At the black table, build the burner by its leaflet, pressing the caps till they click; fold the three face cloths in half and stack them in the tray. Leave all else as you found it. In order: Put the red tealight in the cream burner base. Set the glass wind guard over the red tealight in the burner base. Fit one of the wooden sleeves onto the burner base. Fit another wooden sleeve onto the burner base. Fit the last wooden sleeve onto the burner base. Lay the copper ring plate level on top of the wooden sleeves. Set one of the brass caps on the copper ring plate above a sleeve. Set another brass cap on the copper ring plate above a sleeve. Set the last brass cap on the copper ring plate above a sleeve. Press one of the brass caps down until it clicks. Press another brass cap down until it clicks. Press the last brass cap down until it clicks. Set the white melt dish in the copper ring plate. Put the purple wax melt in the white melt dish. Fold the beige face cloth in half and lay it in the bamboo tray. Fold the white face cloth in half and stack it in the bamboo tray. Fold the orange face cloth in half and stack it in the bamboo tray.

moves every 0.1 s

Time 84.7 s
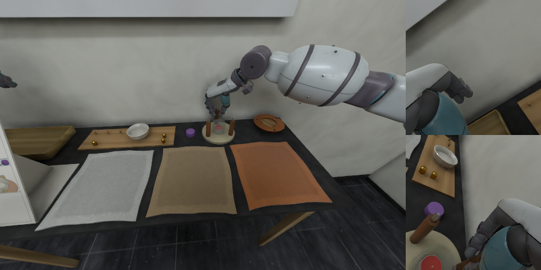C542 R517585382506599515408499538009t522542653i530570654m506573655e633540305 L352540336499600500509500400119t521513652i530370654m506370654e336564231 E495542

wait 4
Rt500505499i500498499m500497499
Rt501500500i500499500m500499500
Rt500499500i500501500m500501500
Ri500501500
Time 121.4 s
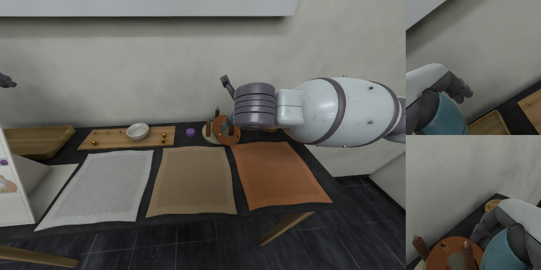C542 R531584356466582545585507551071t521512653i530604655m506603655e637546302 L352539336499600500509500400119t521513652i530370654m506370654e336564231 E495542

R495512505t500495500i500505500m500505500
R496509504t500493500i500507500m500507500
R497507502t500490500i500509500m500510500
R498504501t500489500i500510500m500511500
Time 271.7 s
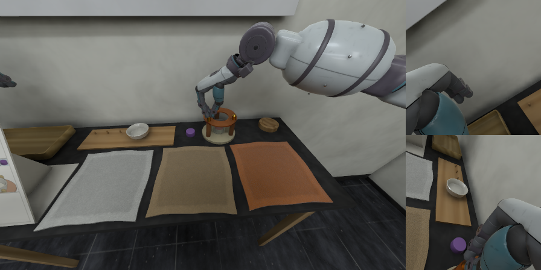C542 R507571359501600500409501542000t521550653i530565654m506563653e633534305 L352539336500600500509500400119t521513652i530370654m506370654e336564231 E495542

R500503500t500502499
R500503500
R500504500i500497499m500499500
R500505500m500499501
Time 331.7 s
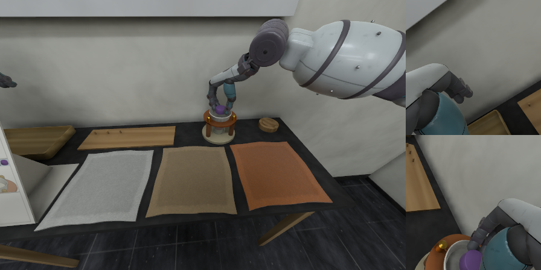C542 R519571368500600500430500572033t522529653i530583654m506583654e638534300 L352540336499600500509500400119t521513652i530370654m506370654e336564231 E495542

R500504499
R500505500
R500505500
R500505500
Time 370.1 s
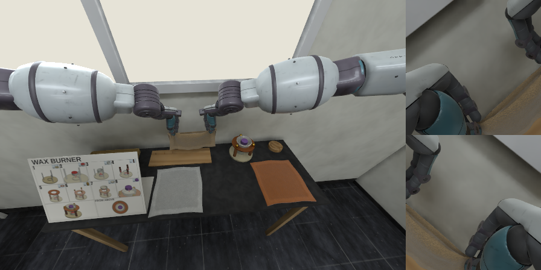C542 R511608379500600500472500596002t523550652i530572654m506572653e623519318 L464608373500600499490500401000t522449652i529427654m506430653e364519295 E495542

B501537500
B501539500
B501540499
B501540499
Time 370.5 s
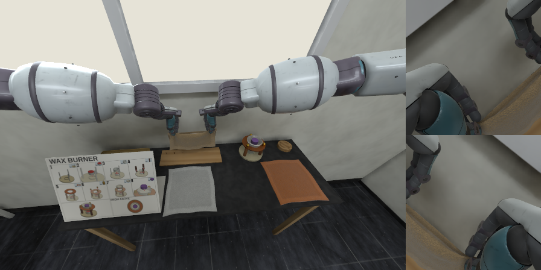C542 R511608379500600500472500596002t523550652i530572654m506572653e623519318 L464608373500600500490500401000t522449652i529427654m506430653e364519295 E495542

B501540500
B501540500
B501540500
B501541500
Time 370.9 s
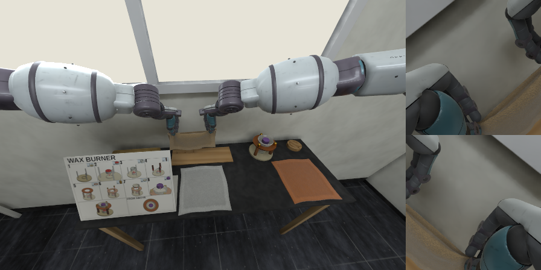C542 R511608379500600500472500596002t523550652i530572654m506572653e623519318 L464608373500600500490500401000t522449652i529427654m506430653e364519295 E495542

B501541500
B501540500
B501540500
B501540500
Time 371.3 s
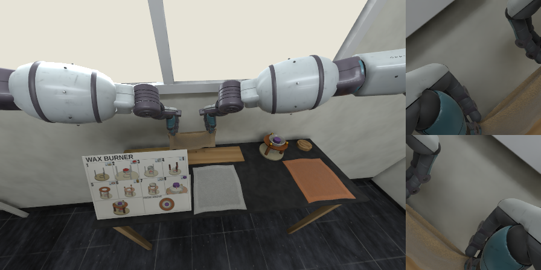C542 R511608379500600500472500596002t523550652i530572654m506572653e623519318 L464608373501600500490500401000t522449652i529427654m506430653e364519295 E495542

B500540499
B500539499
B501538500
B501538500
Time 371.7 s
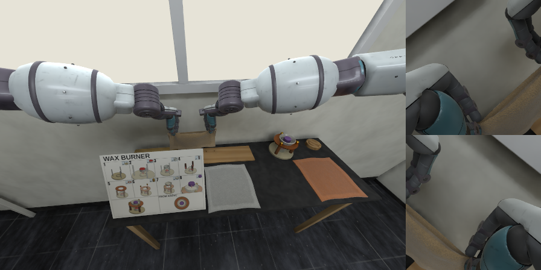C542 R511608379500600501472500596002t523550652i530572654m506572653e623519319 L464608373501600500490500401000t522449652i529427654m506430653e364519295 E495542

B501537500
B501536500
B501535500
B501533500
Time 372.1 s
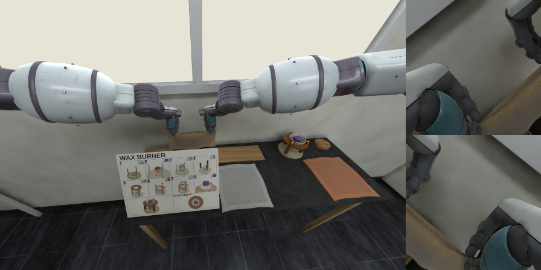C542 R511608379500600500472500596002t523550652i530572654m506572653e623519318 L464608373501600500490500401000t522449652i529427654m506430653e364519295 E495542

B501532500
B500531500
B500530499
B501528500
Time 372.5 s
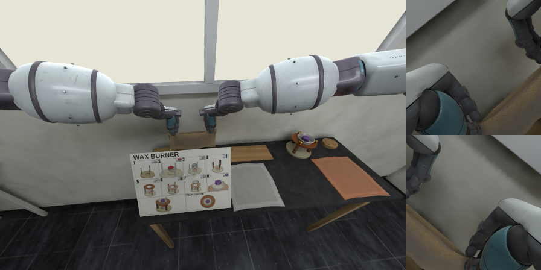C542 R511608379500600500472500596002t523550652i530572654m506572653e623519318 L464608373501600500490500401000t522449652i529427654m506430653e364519295 E495542

B501527500
B500525500
B500523500
B501521500
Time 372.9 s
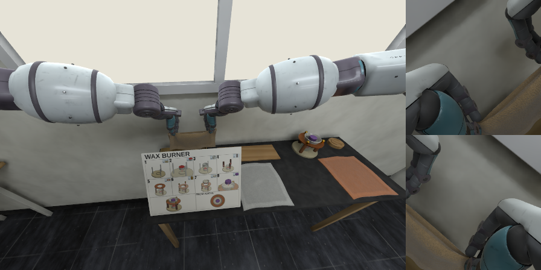C542 R511608379500600500472500596002t523550652i530572654m506572653e622519318 L464608373501600499490500401000t522449652i529427654m506430653e363519294 E495542

B501520500
B500518500
B500516500
B500514500
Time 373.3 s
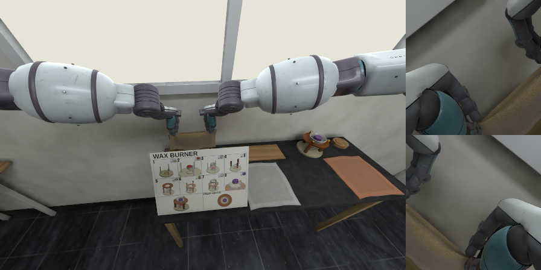C542 R511608379500600500472500596002t523550652i530572654m506572653e623519318 L464608373501600499490500401000t522449652i529427654m506430653e363519295 E495542

B500512500
B501510500
B501508500
B500506500
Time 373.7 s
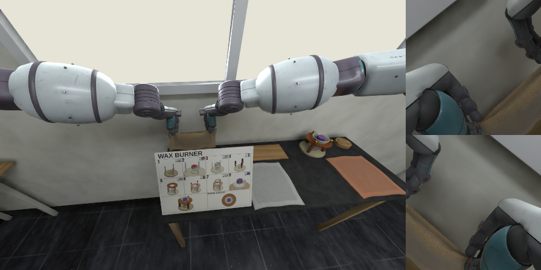C542 R511607379500600501472500596002t523550652i530572654m506572653e623519319 L464608373501600500490500401000t522449652i529427654m506430653e364519295 E495542

B500504500
hold
hold
hold
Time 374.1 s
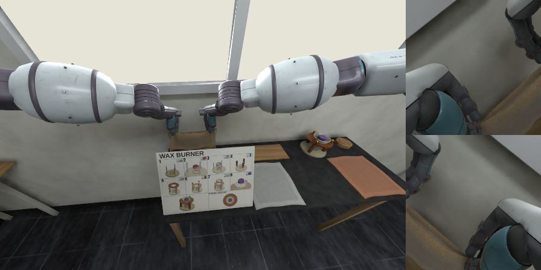C542 R511607379500600501472500596002t523550652i530572654m506572653e623519319 L464608373501600500490500401000t522449652i529427654m506430653e364519295 E495542

hold
hold
hold
hold
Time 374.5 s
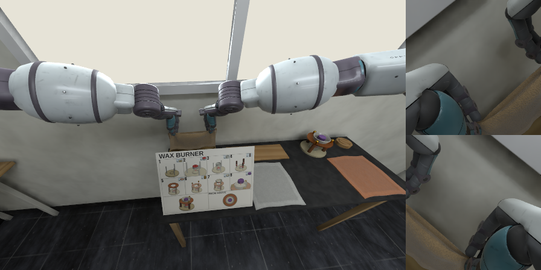C542 R511608379500600500472500596002t523550652i530572654m506572653e623519318 L464608373500600500490500401000t522449652i529427654m506430653e364519295 E495542

hold
hold
hold
hold
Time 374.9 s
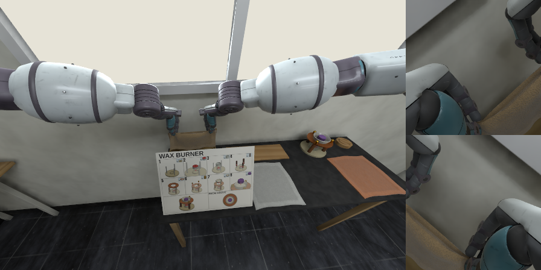C542 R511608379500600500472500596002t523550652i530572654m506572653e623519318 L464608373500600500490500401000t522449652i529427654m506430653e364519295 E495542

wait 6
L500500500
hold
R500502499499500500500 L500502499499500500500
R500505498497500500500 L500505498497500500500
R500509497495500499500 L500509497495500500500
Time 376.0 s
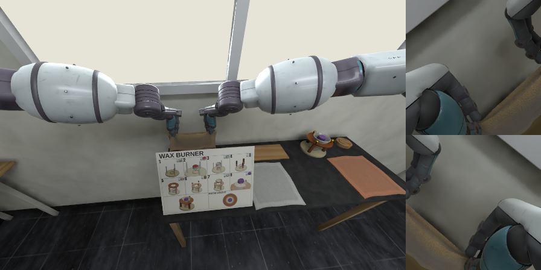C542 R511609379500600498472502596002t523550652i530572654m506572653e623519319 L464609373500600497490497401000t522449652i529427654m506430653e364520295 E495542

R500512497494500499500 L501512496494500499500
R500514496493500500500 L501514496493500499500
R500515495493500500500 L500514495493500500500
R500514495493500499500 L501513495493500500500
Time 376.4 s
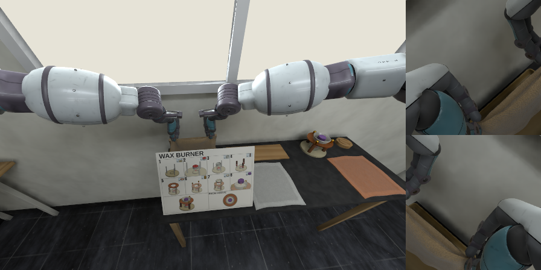C542 R511615376501599487472512595002t523549652i530572654m506571653e622522320 L465615370501599487490487401000t522449652i529428654m506430653e365521297 E495542

R500514495493500499500e493501505 L501514495493500499500e504502505
R500514495493500499500t502520492m500495498 L500515494493500499500e505502505
R500515495493500499500 L500515494494500500500
R500515495494500500500 L500515495494500500500
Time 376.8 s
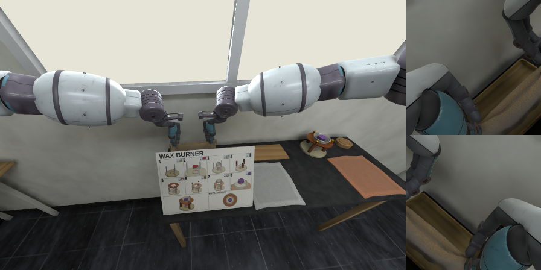C542 R511621374502597477472522593002t523549652i530571654m505571653e619523322 L465621367502597477490477403000t522449652i529428654m506430653e367523299 E495542

R501517494494500500500 L500517495494500500500
R501517495495500499500m501495498 L501517494495500499500
R501517494495500499500 L501516494495500499500
R500516494495500500500 L500516495496500500500
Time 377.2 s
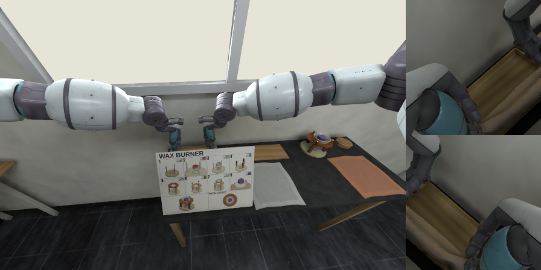C542 R511629370503595470473530591002t523549652i530571654m506571653e618527324 L465629364503595469489470405000t522449652i529428654m506431653e368527301 E495542

R500513496496500500500 L500513496497500500500e504503504
R501510497 L500510496497500500500
R501507497498500500500 L500506497
L500504498499500500500
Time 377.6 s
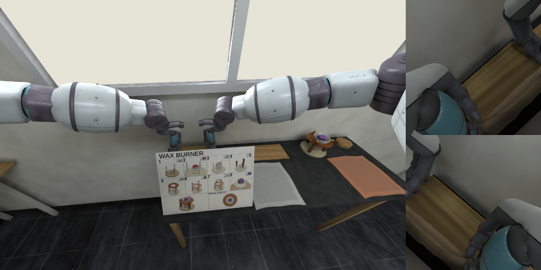C542 R511633369503594466473534590002t523549652i530571654m506570653e617529325 L465633363503594466489467406000t522449652i529428654m506431653e369528302 E495542

R500501500
hold
hold
hold
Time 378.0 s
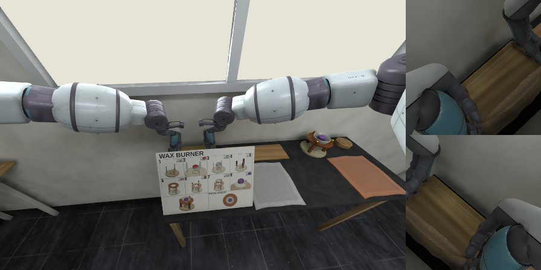C542 R511633369503594466473534590002t523549652i530571654m506570653e617530325 L465633363503594466489467406000t522449652i529428654m506431653e369528302 E495542

hold
hold
hold
hold
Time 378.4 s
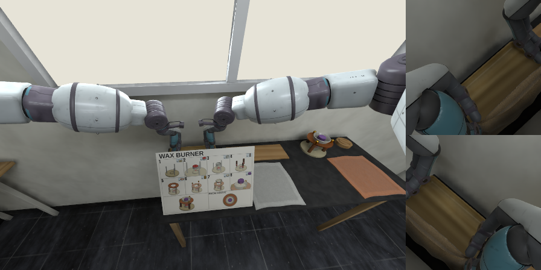C542 R511633369503594466473534590002t523549652i530571654m506570653e617530325 L465633363503594466489467406000t522449652i529428654m506431653e369528302 E495542

hold
hold
hold
hold
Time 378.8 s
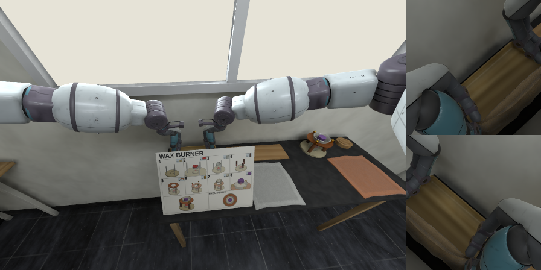C542 R511633369503594466473534590002t523549652i530571654m506570653e617530325 L465633363503594466489467406000t522449652i529428654m506431653e369528302 E495542

hold
hold
hold
R500502500e498497501 L500503500
R500505500 L500506501
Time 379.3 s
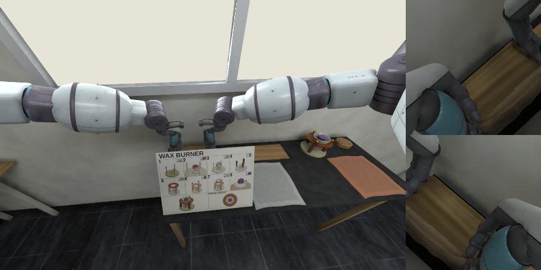C542 R511633369503594466473534590002t523549652i530571654m506570653e617529325 L465633363503594466489467406000t522449652i529428654m506431653e369529302 E495542

R500509500 L500509501
R500511500 L500510501
R500512500 L500512500
R501512501 L500512500
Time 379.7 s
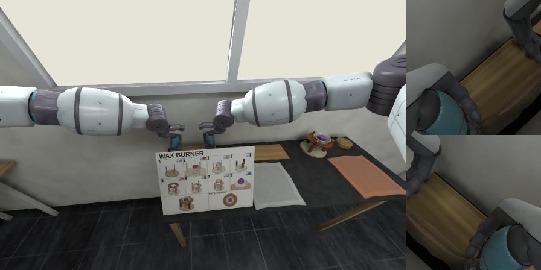C542 R511637369503594466473534590002t523549652i530571654m506570653e616531325 L465637363503594466489466406000t522449652i529428654m506431653e369531303 E495542

R500512501 L500512501
R500510502 L500510503
R500509504 L500509504e503503503
R500509506501500500500 L500509505e504502503
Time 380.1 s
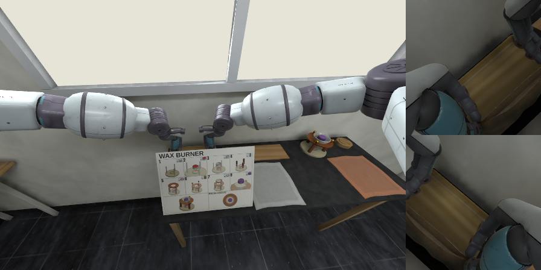C542 R511642370503594466473534590002t523549652i530571654m506570653e615534326 L465642364503594466489466406000t522449652i529428654m506431653e371534304 E495542

R500508507 L500508507e503503503
R499506508 L499506509501500499500e503504503
R499506509501501500500 L499506509
R499504511 L499504511501500500500
